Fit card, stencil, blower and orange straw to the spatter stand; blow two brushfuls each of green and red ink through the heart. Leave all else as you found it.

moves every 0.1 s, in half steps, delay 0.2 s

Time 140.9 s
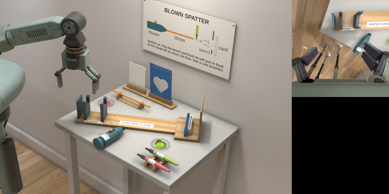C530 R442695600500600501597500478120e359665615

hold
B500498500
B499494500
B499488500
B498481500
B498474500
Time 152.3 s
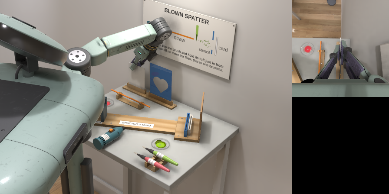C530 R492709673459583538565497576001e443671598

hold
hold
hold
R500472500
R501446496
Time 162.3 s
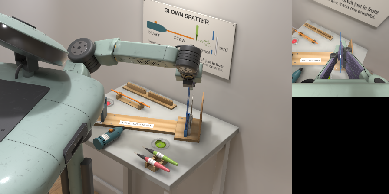C530 R541688599513571569598500481000e451659591

R500532500
R500530500
R500528500
R500518500
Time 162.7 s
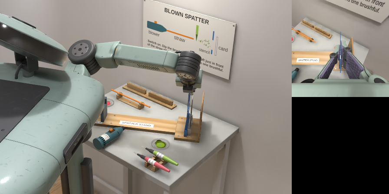C530 R542693599514571569598499481000e451661593

hold
hold
hold
R500502500500500500510
hold
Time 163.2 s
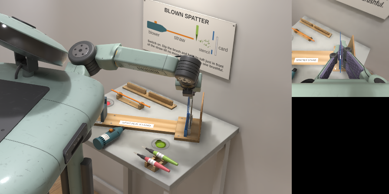C530 R542697599514571569598499481000e451663593

hold
hold
R500486497
R500462494
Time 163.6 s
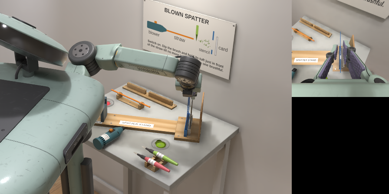C530 R542697599514571569598499481016e451663593

R499444490
R497442489
R499456493
R500480497
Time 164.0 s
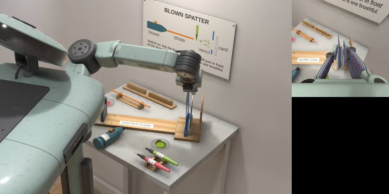C530 R542691598514571569598499481016e451660592

hold
R500500500
hold
B498502500
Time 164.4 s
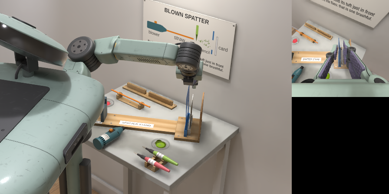C530 R542685597514571569598499481016e451657590

B491510500
B481520501
B472528501
B468532501
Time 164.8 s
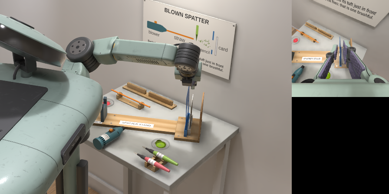C530 R539685596513571569598500481016e450657589

B468532501
B473528501
B480521501
B490510500
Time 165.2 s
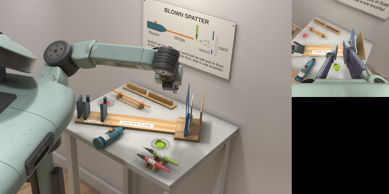C530 R524685588513571569598499482016e434657581

hold
hold
hold
hold
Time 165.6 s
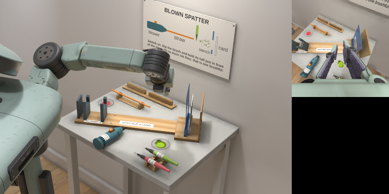C530 R517685585513571569598499482016e427657577

hold
hold
R477510497496506501540
R452522491490512504540
R427536487486520508540
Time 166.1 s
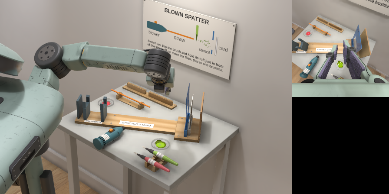C530 R518685585513571569598499482016e427657577

R411544483481524510537
R401552481479526512500
R397556482477528511500
R401558484477528511500e382548507
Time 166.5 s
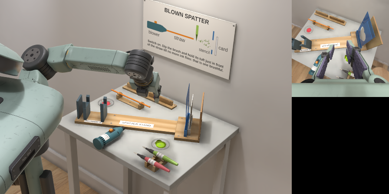C530 R504691582519577560595501469040e412663583

R401560484477528514500e381542495
R403562482477528514500e379536481
R408562485479526512500e390546478
R425556489481522510500
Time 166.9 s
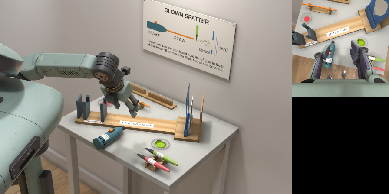C530 R483703578523587543586502450060e388673585

R445550492484518507500
R475544499491510505500
R496538507
R503524506
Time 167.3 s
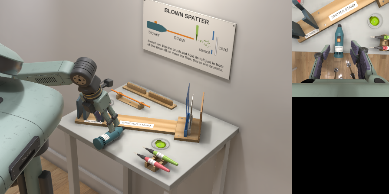C530 R468714576523593529578500437060e369684581

R501510501
hold
hold
hold
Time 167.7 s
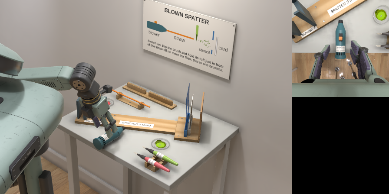C530 R467720577523594526576500435060e368687581

hold
R506514506
R508530511499500501494
R510538513
R510538513
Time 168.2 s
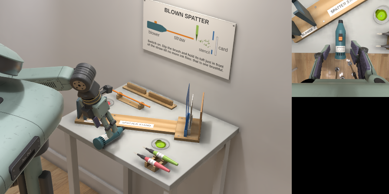C530 R467721577522594527576500435060e368688581

R510536510
R508530509
R504518504
hold
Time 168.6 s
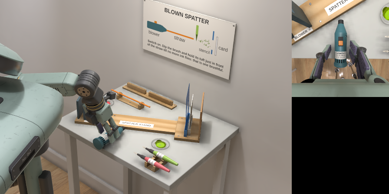C530 R469729580522594526576500435054e369691582

hold
R500500500499500499474
hold
hold
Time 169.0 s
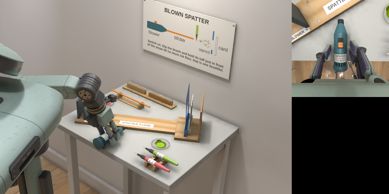C530 R470732580522594526576500435054e370692583

hold
hold
hold
hold
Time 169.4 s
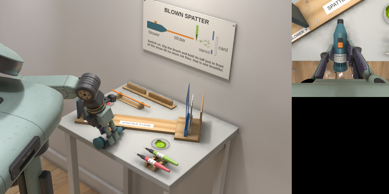C530 R470732580522594525576499435037e369693583

hold
hold
hold
R499474501500502500500
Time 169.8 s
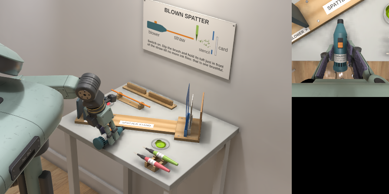C530 R470732580522594525576499435037e369693583

R496446507500506500500
R487432524500520500500e489490491
R479432542500536500500e476512490
R473434556500550500500
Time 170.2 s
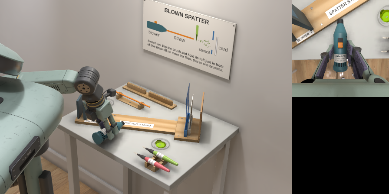C530 R469724581523594524573499432037e369691582

R468434564501556501500
R467438567503560500500e480498488
R469444569501560499500e485488490
R472454569501560499500e493478493
